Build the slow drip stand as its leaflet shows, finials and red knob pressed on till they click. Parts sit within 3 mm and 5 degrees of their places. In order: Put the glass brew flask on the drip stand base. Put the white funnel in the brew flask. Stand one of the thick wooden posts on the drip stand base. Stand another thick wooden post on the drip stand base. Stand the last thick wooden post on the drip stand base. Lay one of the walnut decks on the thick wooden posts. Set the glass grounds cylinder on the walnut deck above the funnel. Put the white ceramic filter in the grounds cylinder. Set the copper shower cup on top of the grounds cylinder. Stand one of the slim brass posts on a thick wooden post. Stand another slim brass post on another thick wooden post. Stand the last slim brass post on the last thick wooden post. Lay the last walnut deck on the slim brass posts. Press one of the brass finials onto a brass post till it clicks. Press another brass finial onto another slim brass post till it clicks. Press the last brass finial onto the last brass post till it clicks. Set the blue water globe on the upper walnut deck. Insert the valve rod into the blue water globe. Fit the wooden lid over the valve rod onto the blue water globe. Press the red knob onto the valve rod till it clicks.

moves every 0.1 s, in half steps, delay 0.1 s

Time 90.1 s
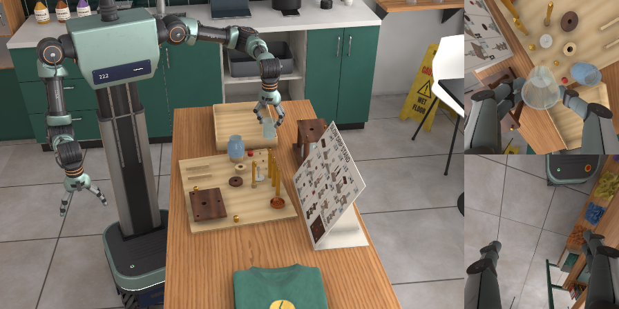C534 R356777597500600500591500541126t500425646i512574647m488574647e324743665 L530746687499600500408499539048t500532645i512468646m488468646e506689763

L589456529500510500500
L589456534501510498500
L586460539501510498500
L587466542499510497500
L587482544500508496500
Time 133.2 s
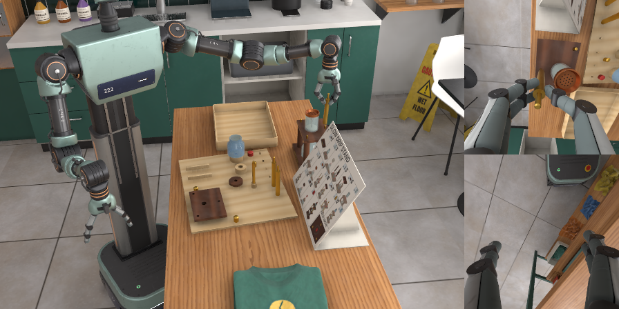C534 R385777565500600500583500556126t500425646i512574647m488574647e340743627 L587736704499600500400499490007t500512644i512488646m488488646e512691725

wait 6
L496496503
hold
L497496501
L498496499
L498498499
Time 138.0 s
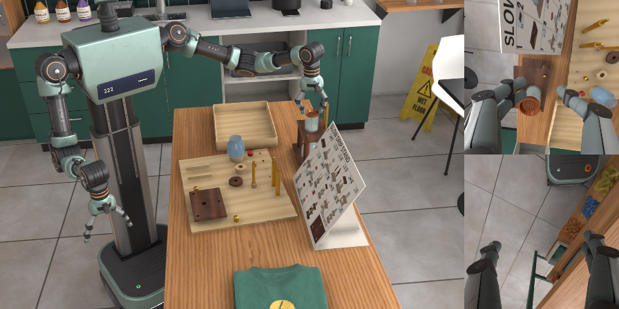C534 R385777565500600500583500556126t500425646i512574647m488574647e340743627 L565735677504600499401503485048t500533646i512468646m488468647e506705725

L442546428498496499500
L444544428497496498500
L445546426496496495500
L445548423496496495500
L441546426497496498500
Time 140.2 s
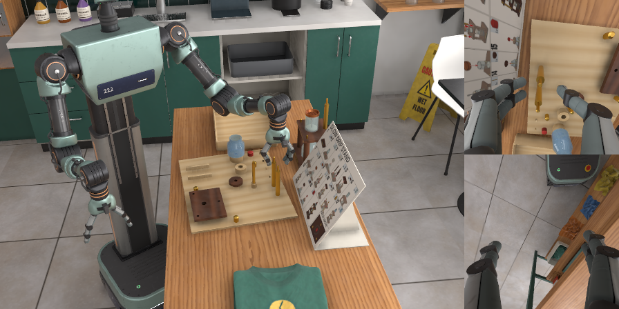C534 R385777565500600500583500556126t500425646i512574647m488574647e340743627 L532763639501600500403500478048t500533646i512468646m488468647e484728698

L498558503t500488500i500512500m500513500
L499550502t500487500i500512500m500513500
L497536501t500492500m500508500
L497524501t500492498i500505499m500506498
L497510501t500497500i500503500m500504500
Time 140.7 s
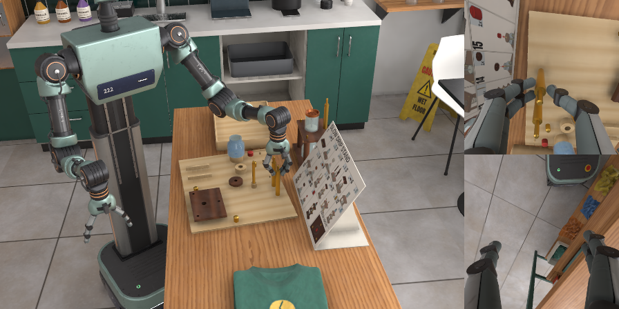C534 R385777565500600500583500556126t500425646i512574647m488574647e340743627 L532776639500600500403500478015t500516646i512484647m488485647e481730699

Lt500495498i500503499m500504499
Lt500488495i500509497m500510497
L499498502t500485493i500511496m500511495
Lt500488494i500510496
Lt500489495m500509496
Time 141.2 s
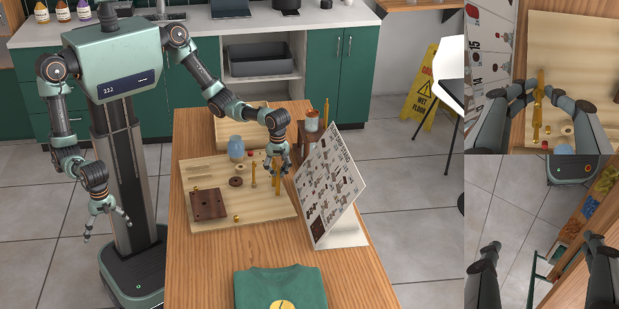C534 R385777565500600500583500556126t500425646i512574647m488574647e340743627 L532777639500600500403500478008t500512644i512486646m488488646e481731699

Li500510496
L499488502t500488495i500511496m500509496
L499478502m500510496
L497464501
L499456502499500502500
L502444508t500485493i500513495m500511495
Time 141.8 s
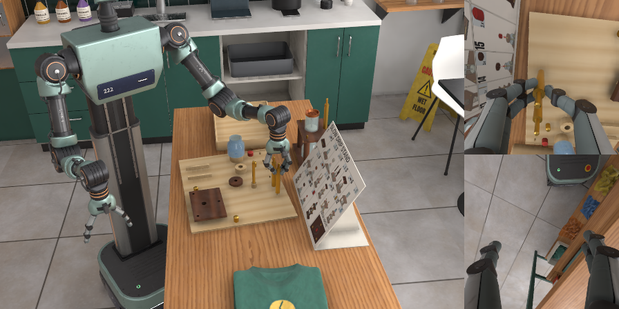C534 R385777565500600500583500556126t500425646i512574647m488574647e340743627 L532773639500600500403500478007t500512644i512486646m488489646e481730699

L510438519500498500500t500484493m500512495
L526440544500496500500
L541446566500494500500i500514495
L547456577502492501500
L547466577502492501500
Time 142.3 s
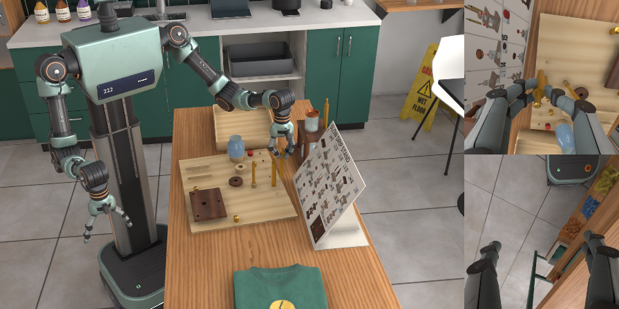C534 R385777565500600500583500556126t500425646i512574647m488574647e340743627 L538759647500600499403500475007t500511644i512486646m488489646e489725706

L536486562500494500500
L526502544
L511506522
hold
L497496501
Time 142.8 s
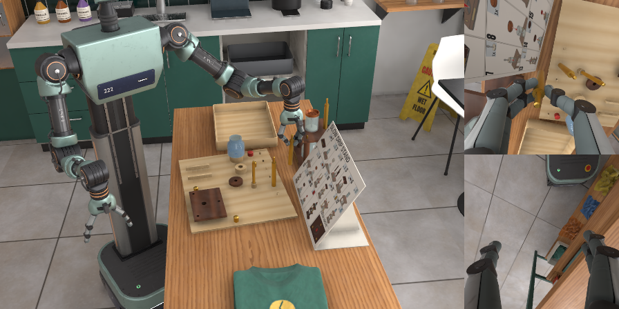C534 R385777565500600500583500556126t500425646i512574647m488574647e340743627 L547756661500600500404500471007t500511644i512486646m488489646e496720719

hold
hold
hold
B497501498
B488505493
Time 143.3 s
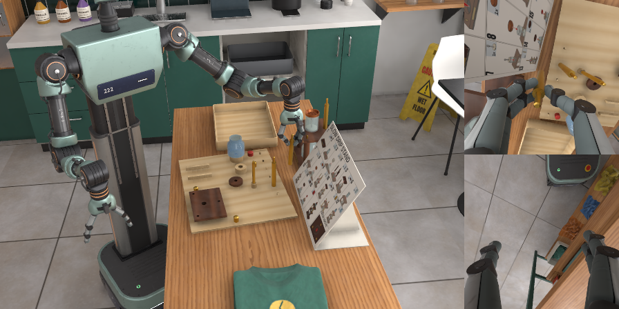C534 R384777565500600500583500556126t500425646i512574647m488574647e340743627 L547756661500600500404500471007t500511644i512486646m488489646e496720719

B475512485
B462517478
B452522473
B447524471
B445525469
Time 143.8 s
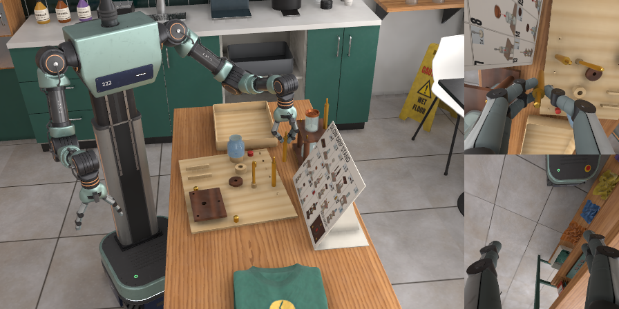C534 R372777584500600500586500550126t500425646i512574647m488574647e333743645 L540756669500600500402500478007t500511644i512486646m488489646e494720729

B446525469
B452523471
B461518476
B472512483
B486506492
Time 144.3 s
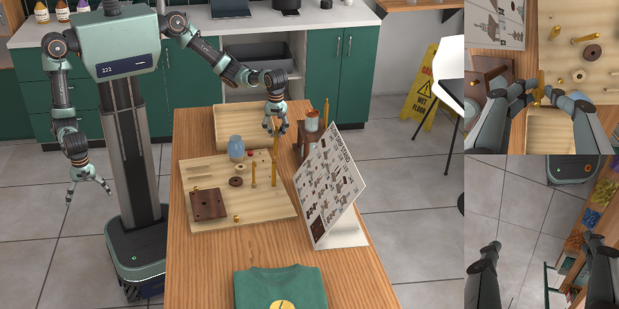C534 R357777613500600500591500541126t500425646i512574647m488574647e324743679 L533756680500600499401500488007t500511644i512486646m488489646e492720743

hold
hold
hold
hold
hold
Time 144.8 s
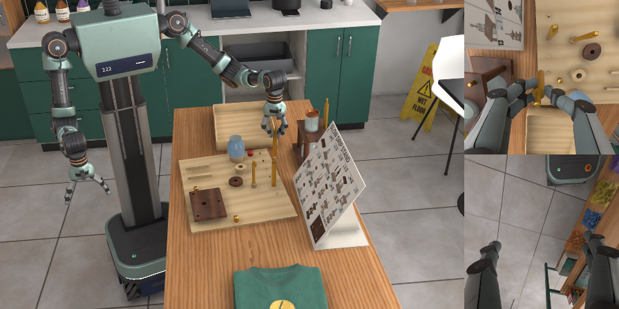C534 R356778614500600501591500541126t500425646i512574647m488574647e323743683 L532757679500600500401500489007t500511644i512486646m488489646e492720745

hold
Li500515493
hold
hold
hold
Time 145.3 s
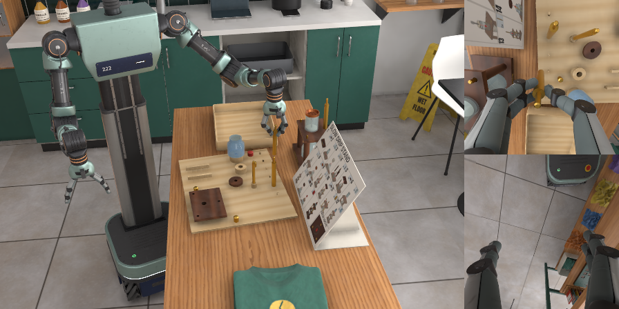C534 R355777615500600500591500541126t500425646i512574647m488574647e323743683 L532756680500600500401500489007t500511644i512487646m488489646e492720746

L506482515
L517464528500498500500
L529452542500496500500
L539446554500496500500
L546444565500494500500
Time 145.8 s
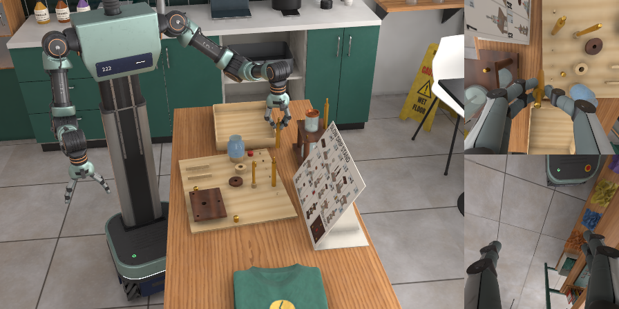C534 R355777615500600500591500541126t500425646i512574647m488574647e323743683 L537749686500600500401500487007t500511644i512487646m488489646e496716750

L549448569500494500500
L552450571500494500500
L550450570500494500500
L550450570500494500500
L550452570500494500500
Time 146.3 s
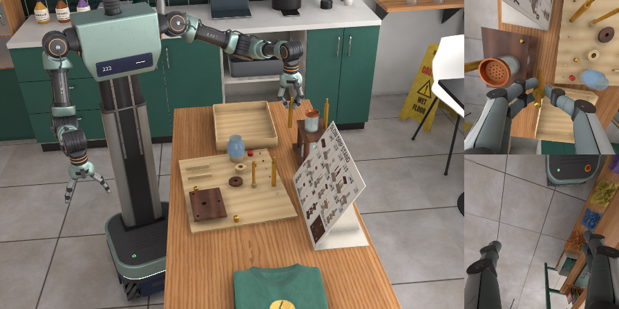C534 R355777615500600500591500541126t500425646i512574647m488574647e323743683 L551736704500600500402500482007t500511644i512487646m488489646e506699766

L547460568500494500500
L542474560
L531494547501496498500
L519514531
L506524515
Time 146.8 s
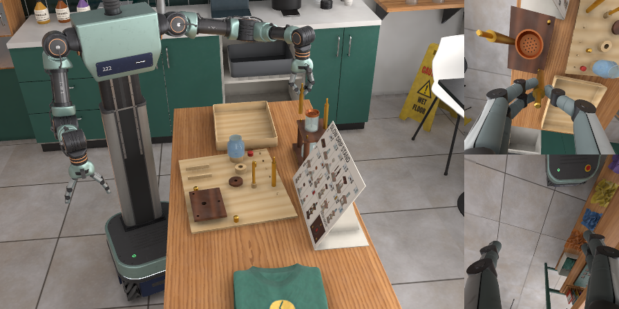C534 R355777615500600500591500541126t500425646i512574647m488574647e323743683 L563731719500600500403500477007t500511644i512487646m488489646e509683776

L500526504
L496520500
L495512502
hold
L496498503
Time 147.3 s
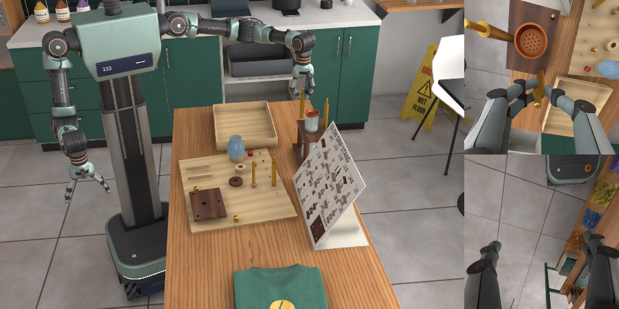C534 R355777615500600500591500541126t500425646i512574647m488574647e323743683 L563736720500600500403500477007t500511644i512487646m488489646e508684777

hold
hold
hold
hold
L494496503
hold
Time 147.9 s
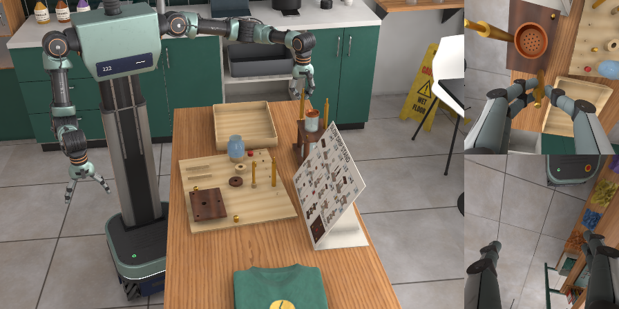C534 R355777615500600500591500541126t500425646i512574647m488574647e323743683 L563736719500600500403500477007t500511644i512487646m488489646e508684777

hold
hold
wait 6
L496496500
hold
L496502500
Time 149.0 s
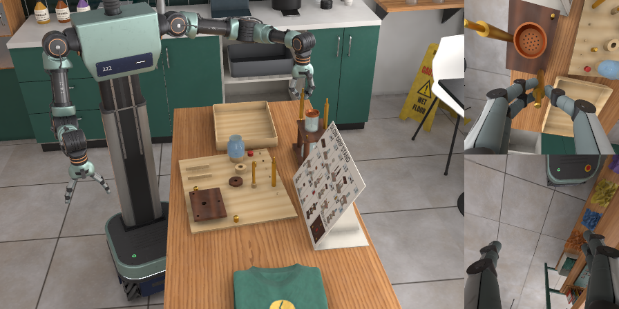C534 R355777615500600500591500541126t500425646i512574647m488574647e323743683 L563736719500600500403500477007t500511644i512487646m488489646e508684777

L496506500
L497504501
L496502503
hold
L496500503
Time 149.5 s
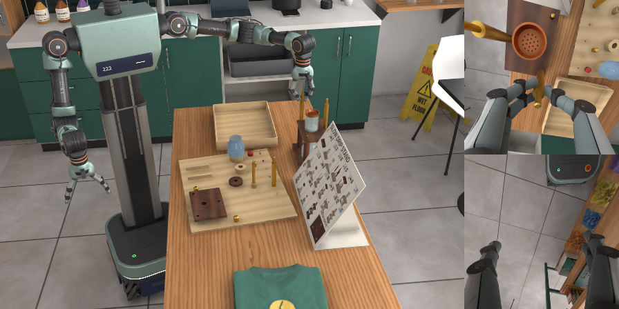C534 R355777615500600500591500541126t500425646i512574647m488574647e323743683 L563738719500600500403500477007t500511644i512487646m488489646e508686777

L496504503
L496508503
L496508503
L496508503
L495506502
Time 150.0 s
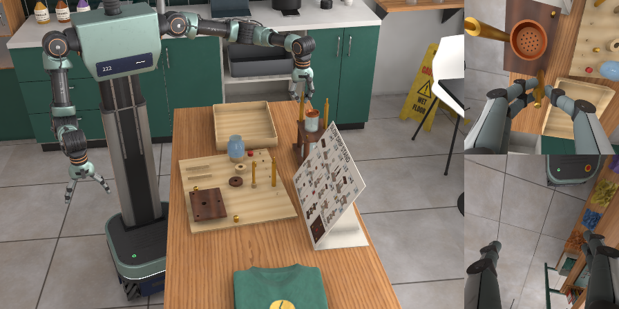C534 R355777615500600500591500541126t500425646i512574647m488574647e323743683 L563741719500600500403500477007t500511644i512487646m488489646e508687777

L495504502
hold
L496500503
hold
hold
L497502501t500491496i500508497m500507498
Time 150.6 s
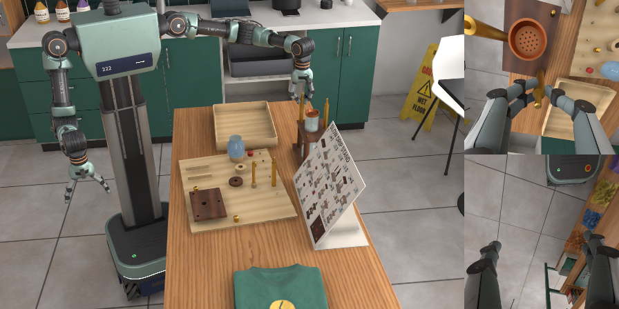C534 R355777615500600500591500541126t500425646i512574647m488574647e323743683 L563741719500600500403500477007t500511644i512487646m488489646e508687777

Lt500499500i500501500m500501500
Lt500501500i500499500m500499500
Lt500503500i500498500m500497500
L499498502t500503500i500497500m500496500
L499492502t500508500i500493500m500492500
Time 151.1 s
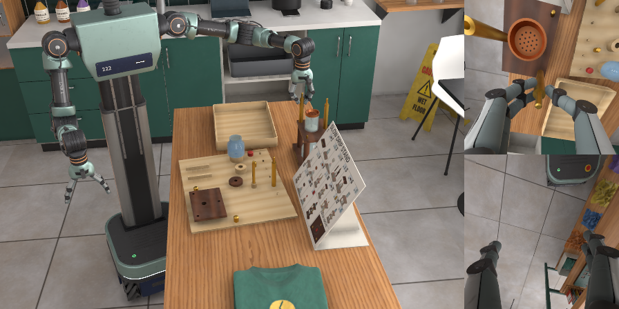C534 R355777615500600500591500541126t500425646i512574647m488574647e323743683 L563742719500600500403500477012t500514645i512484646m488487646e508688776

L496478503t500517500i500483500m500483500
L495466502t500517500m500483500
L495458502
L496452503t500506500i500495500
L496450503
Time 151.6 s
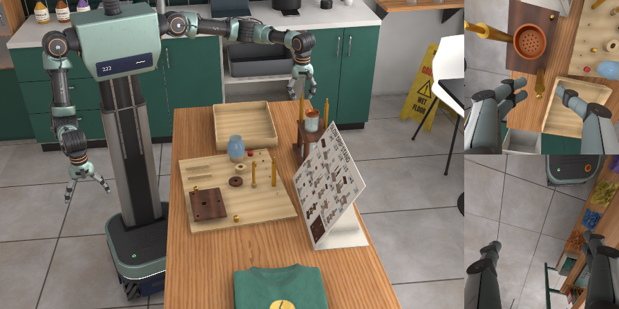C534 R355777615500600500591500541126t500425646i512574647m488574647e323743683 L563735719500600500403500477047t500532645i512468646m488469646e508685777

L496452500
L492454486498500499500
L486460467497500496500
L480480438498500492500
L475502415496500491500
